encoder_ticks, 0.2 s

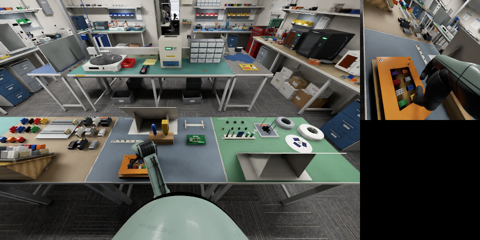R joints -25 5 121 10 -91 -13, 495 254 84, 0 0 -100, 75 67 0, 11, tips 22 35 129, 24 77 130, 8 53 90, -13 48 80. Torso joints 628. Base. Head 0 45. Camera 111 0 811, 71 0 -71, 0 -100 0
1763,2108,3430,2161,1013,1896,11,22,35,129,24,77,130,8,53,90,-13,48,80,628,0,0,2048,2049,2560

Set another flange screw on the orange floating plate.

1728,2172,3343,2122,1047,1942,11,22,35,129,24,77,130,8,53,90,-13,48,80,628,0,0,2048,2049,2561
